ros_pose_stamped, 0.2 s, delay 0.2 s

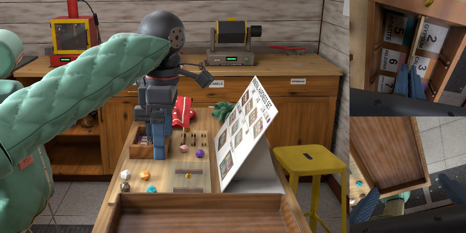R 631 -377 315, 0 0 -100, 0 -100 0, 110. L 495 268 50, 0 0 -100, -100 -5 0, 3. Camera 730 -1106 628, -10 94 -34, 100 10 -1
right_pose: {position: {x: 0.6312, y: -0.3772, z: 0.3152}, orientation: {x: 1.000, y: 0.000, z: -0.001, w: 0.001}}
right_gripper: {position: 0.1100}
left_pose: {position: {x: 0.4949, y: 0.2677, z: 0.0501}, orientation: {x: -0.726, y: 0.688, z: 0.001, w: 0.001}}
left_gripper: {position: 0.0028}

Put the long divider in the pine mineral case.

right_pose: {position: {x: 0.6313, y: -0.3773, z: 0.3151}, orientation: {x: 1.000, y: 0.000, z: -0.001, w: 0.001}}
left_pose: {position: {x: 0.4944, y: 0.2673, z: 0.0501}, orientation: {x: -0.726, y: 0.688, z: 0.001, w: 0.001}}
left_gripper: {position: 0.0158}
